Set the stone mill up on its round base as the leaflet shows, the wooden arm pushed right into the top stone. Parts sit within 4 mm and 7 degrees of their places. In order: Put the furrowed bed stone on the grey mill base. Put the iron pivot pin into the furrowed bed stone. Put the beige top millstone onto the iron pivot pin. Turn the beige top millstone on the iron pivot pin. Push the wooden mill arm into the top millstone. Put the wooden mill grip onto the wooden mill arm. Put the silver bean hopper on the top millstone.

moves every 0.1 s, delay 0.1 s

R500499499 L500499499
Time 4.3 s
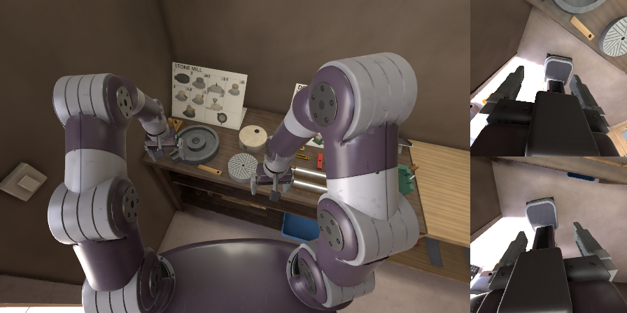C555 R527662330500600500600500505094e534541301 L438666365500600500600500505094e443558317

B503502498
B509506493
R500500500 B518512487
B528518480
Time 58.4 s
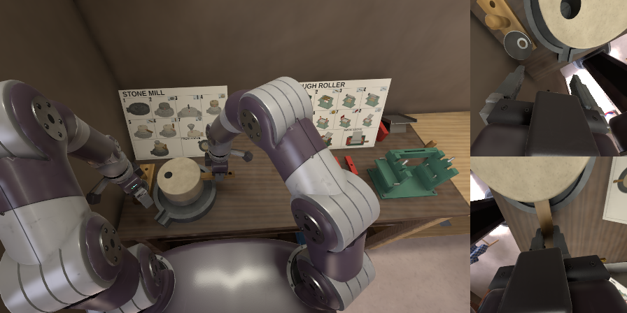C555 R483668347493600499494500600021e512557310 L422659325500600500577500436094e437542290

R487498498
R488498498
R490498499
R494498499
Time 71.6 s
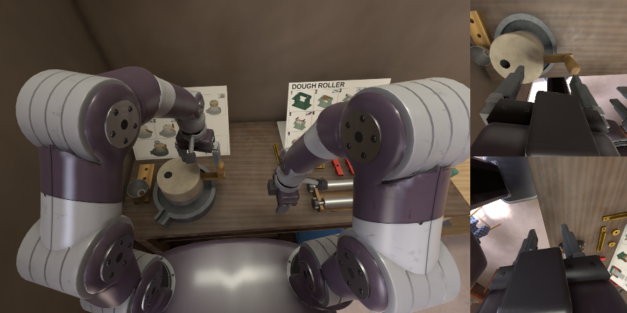C555 R532659318500600500495500600050e539539286 L466643346501600500600499492094e455541293

L447510496500472501500
L448512496499472501500
L448513495499472501500
L448514495500472502500
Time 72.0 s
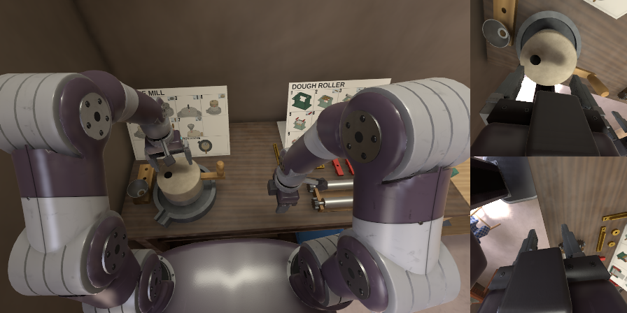C555 R532659318500600500495500600050e539539286 L447647345502600500596499528094e448542294

L448516495500472502500
L449517495500472501500
L450519496500472501500
L452520496500473502500
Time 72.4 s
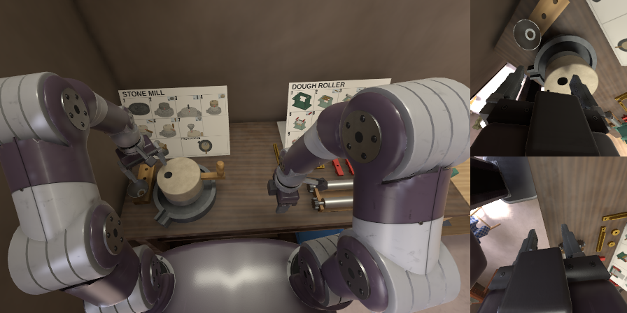C555 R532659318500600500495500600050e539539286 L423655344501600500573499568094e436546299

L457522496500475502500
L466521496500479501500
L479518497500484501500
L489513498501490501500
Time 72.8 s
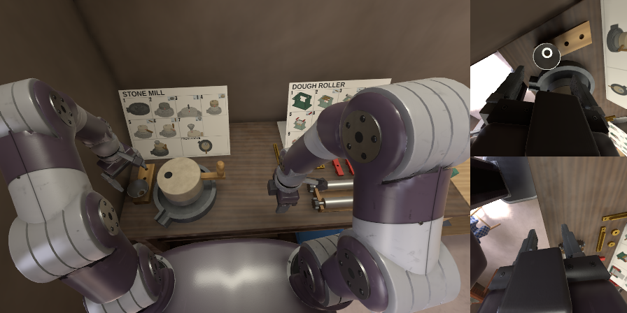C555 R533659318500600500495500600050e539539286 L409664343501600500549500587094e427552303

hold
hold
L501499499500500501500
hold
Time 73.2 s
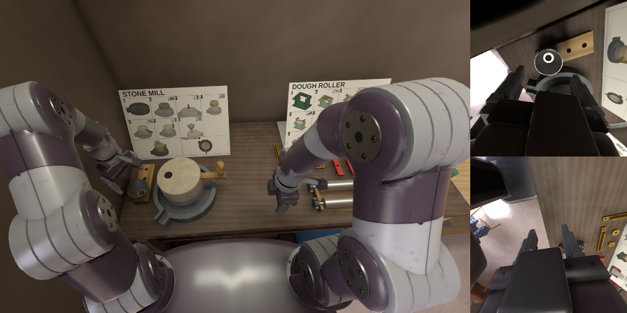C555 R532659318500600500495500600050e539539286 L408666343500600500546500589094e426553304

hold
L501510499
L501522499
L501531499
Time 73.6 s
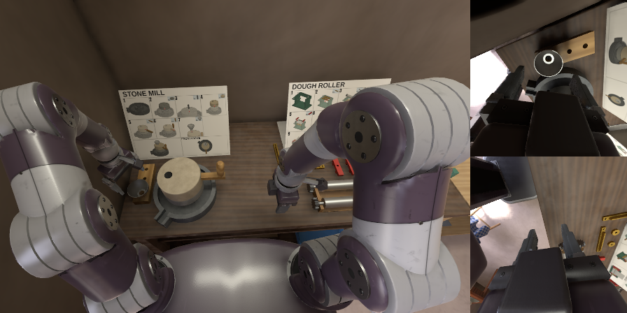C555 R532659318500600500495500600050e539539286 L408669343500600500546500589094e426554305

L501533499
L501530499
L501524499500500501500
L501517499
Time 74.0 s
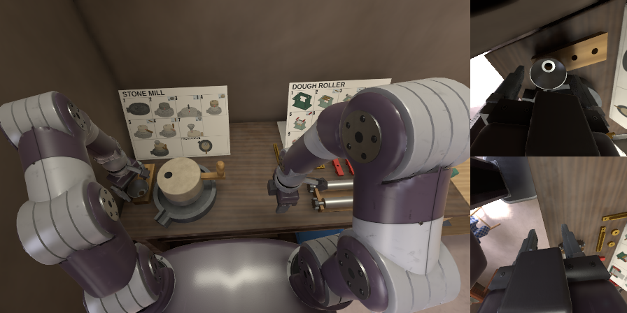C555 R533659318500600500495500600050e539539286 L408683342500600500546501589094e423565312

L501512499
hold
L500501499
hold
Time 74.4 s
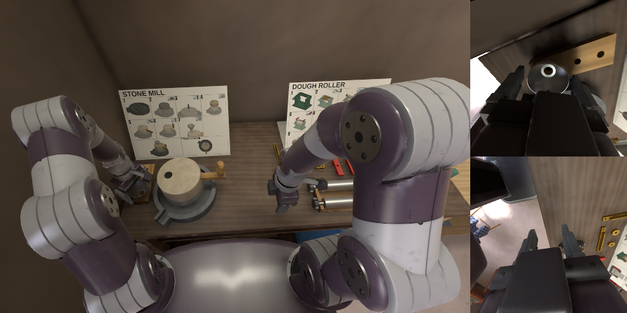C555 R533659318500600500495500600050e539539286 L408687342499600500546501589094e422567314

hold
hold
hold
L501498499
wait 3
L501499499500500500460
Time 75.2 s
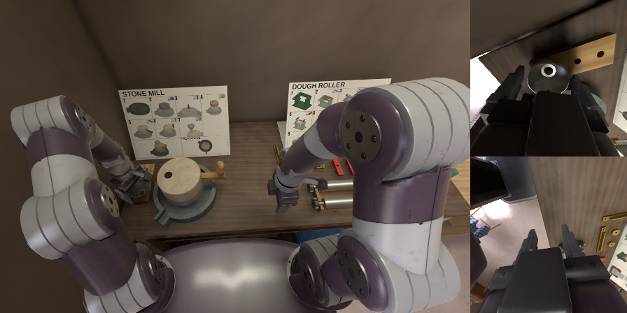C555 R532659318500600500495500600050e539539286 L408687342499600500546500589094e422567314

L501499499500500500460
L500499499500500500460
L500499500500500500490
L500499499500500500490
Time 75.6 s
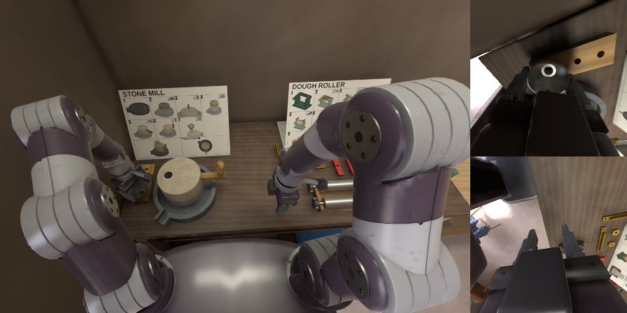C555 R532659318500600500495500600050e539539286 L408687342499600500546501589075e422567314

L501499499500500500490
hold
hold
L500494499
L500485499
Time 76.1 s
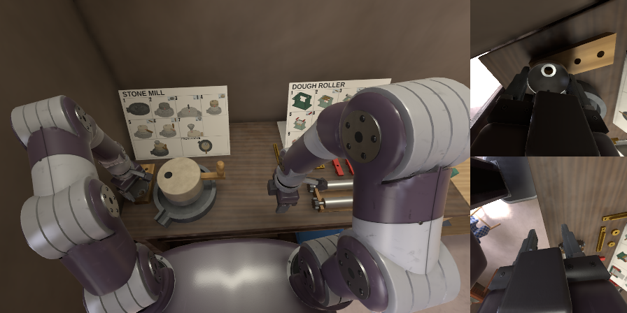C555 R533659318500600500495500600050e539539286 L408686342499600499546501589075e422567314

L501471499501503500500
L502458499500508500500
L507451500500515500500
L513449502499523500500
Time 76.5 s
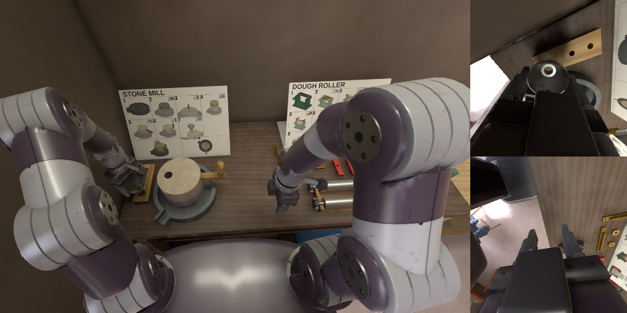C555 R533659318500600500495500600050e539539286 L409670343499600501556500583075e427555306

L521451504499529499500
L529454507499531499500
L535460508500531499500
L540465509500530499500
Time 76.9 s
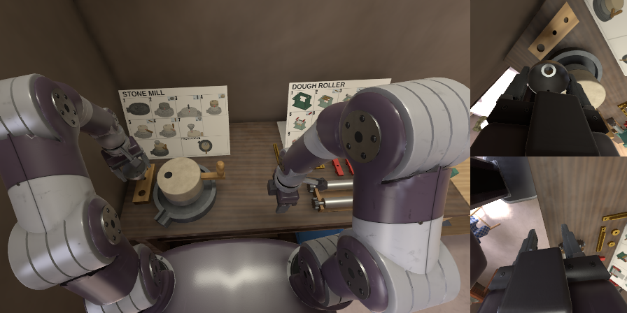C555 R532659318500600500495500600050e539539286 L420651345499600501586500552075e436545298

L543473510499529499500
L544482511499528499500
L537494509500524499500
L524505506501517499500
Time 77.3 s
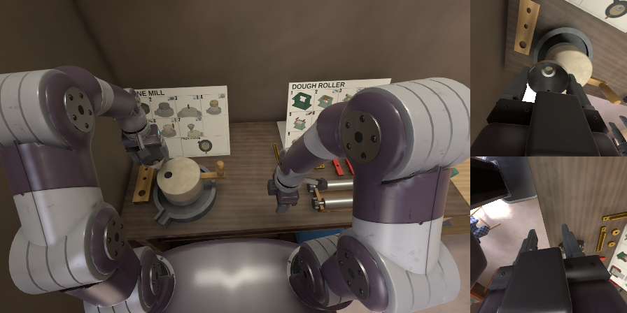C555 R532659318500600500495500600050e539539286 L437644350499600500599501515075e444542296

L512509502500510499500
hold
L501500499
L501499499
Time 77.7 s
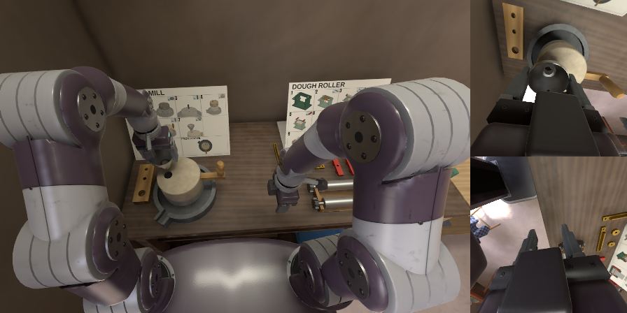C555 R532659318500600500495500600050e539539286 L440646350500600500600500506075e445543298

hold
L501500498
L501501496
L501501494
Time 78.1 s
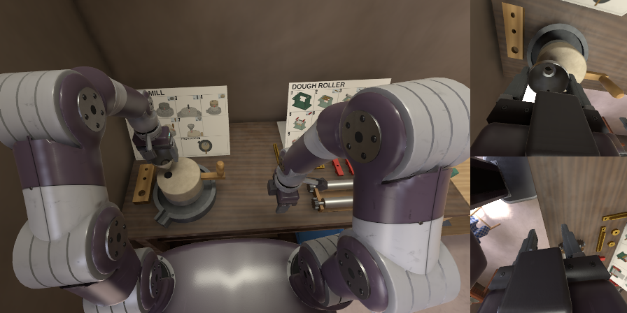C555 R532659318500600500495500600050e539539286 L440647350500600500600500506075e445543298

L501501494500501501500
L501502494
L501502494
L501501494
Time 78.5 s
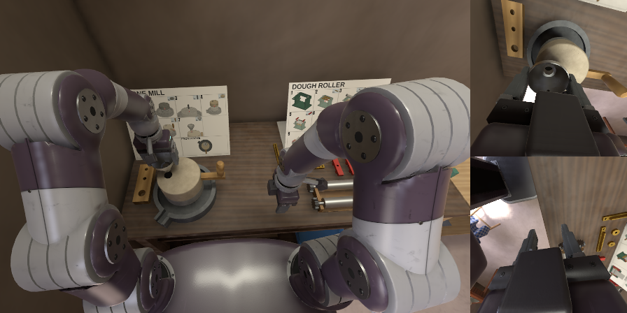C555 R532659318500600500495500600050e539539286 L441648348499600500600501505075e445543297

L501501494
L501502494
L501502494
L501502494
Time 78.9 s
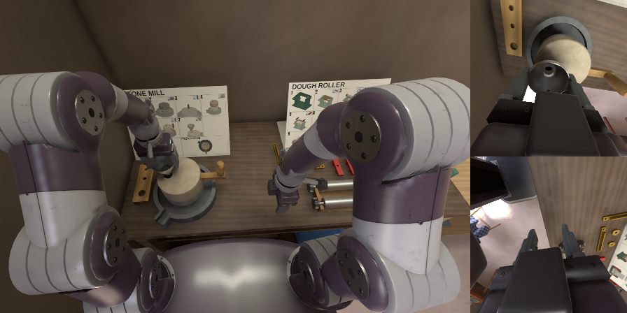C555 R532659318500600500495500600050e539539286 L441649345499600500600501505075e445543296

L501502495
L501503496
L501503497
L501503499
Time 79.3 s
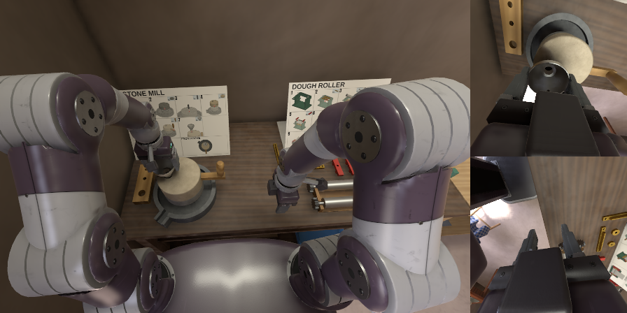C555 R532659318500600500495500600050e539539286 L441650344499600500600501505075e445543296

L500502499
L500501499
L500501499
L500502499
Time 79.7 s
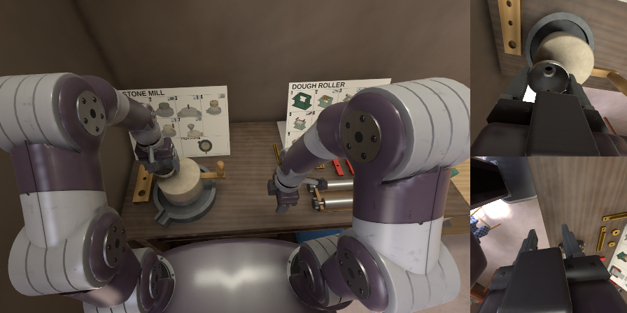C555 R532659318500600500495500600050e539539286 L441652344500600500600500505075e445543296

L500503499
L500504499
L500505499
L500505499
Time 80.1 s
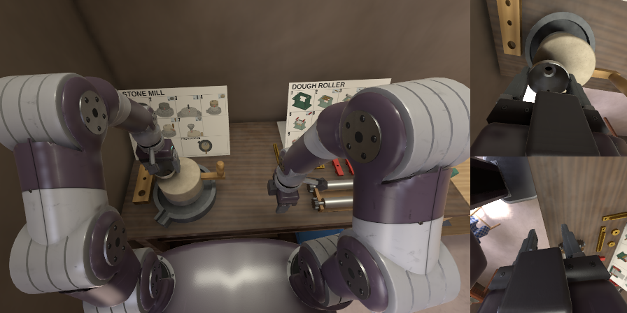C555 R532659318500600500495500600050e539539286 L441653344500600500600500505075e445544297

L501505499
L501504499
hold
L500499499
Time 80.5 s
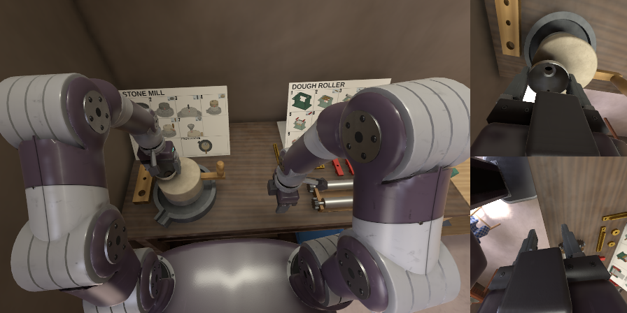C555 R532659318500600500495500600050e539539286 L441655344499600500600501505075e445545299

hold
hold
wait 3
L500499499500500500519
hold
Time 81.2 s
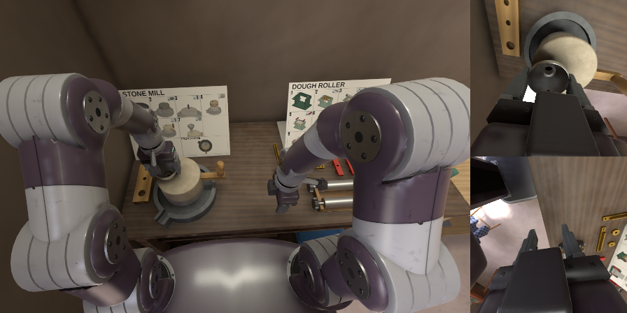C555 R532659318500600500495500600050e539539286 L441655344500600500600500505076e445545299

hold
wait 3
L500498499
L500493499
L500485499
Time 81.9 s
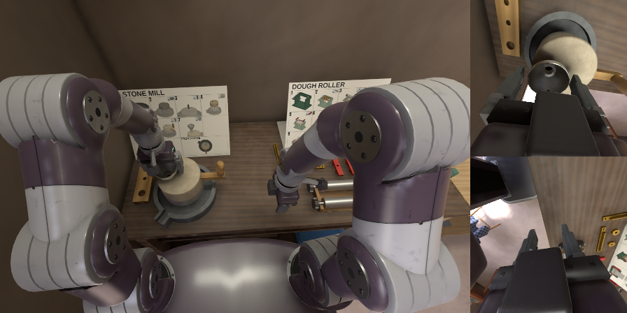C555 R532659318500600500495500600050e539539286 L441655344500600500600500505094e445545298

L496475496
L489468492
L479466485
L471469480
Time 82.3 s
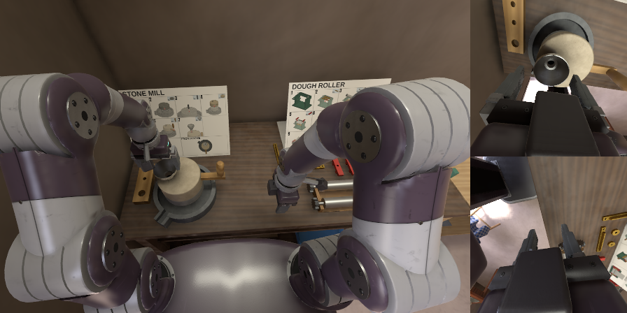C555 R532659318500600500495500600050e539539286 L439646343500600500600500505094e445541292

L469474478
L471479480
L477485484
L485490489
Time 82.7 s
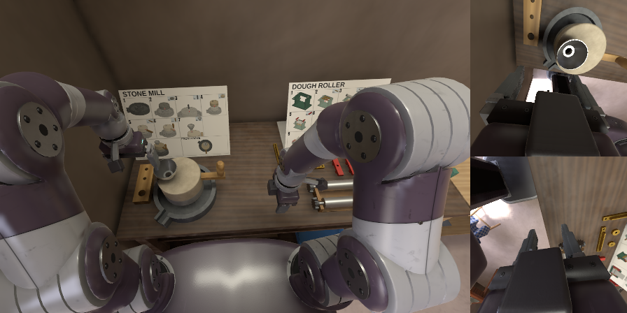C555 R532659318500600500495500600050e539539287 L427634335500600501600500505094e443536281

L492494494
hold
hold
hold
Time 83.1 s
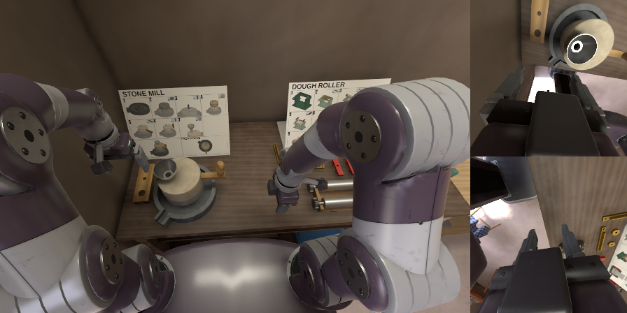C555 R532659318500600500495500600050e539539286 L423632332500600500600500505094e442535278

hold
hold
hold
hold
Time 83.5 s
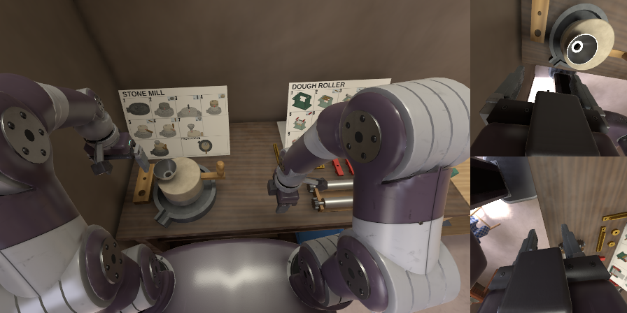C555 R532659318500600500495500600050e539539286 L423632332500600500600500505094e442535278

hold
hold
hold
hold
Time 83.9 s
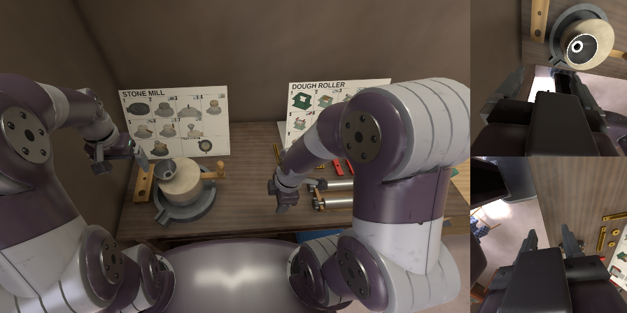C555 R532659318500600500495500600050e539539286 L423632332500600500600500505094e442535278

done
